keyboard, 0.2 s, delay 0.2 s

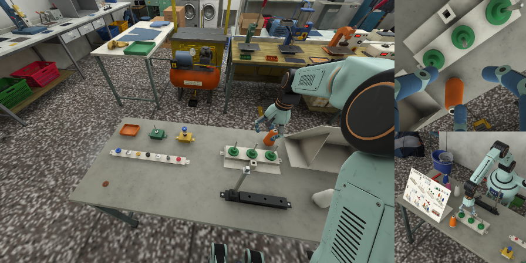R 322 503 434, -1 100 0, -27 0 96, 62, tips 0 -39 147, 34 20 146, -34 20 147. Base. Camera 1483, 0 76 65, 100 0 0

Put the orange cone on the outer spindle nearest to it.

> d18 r7 w14 e8
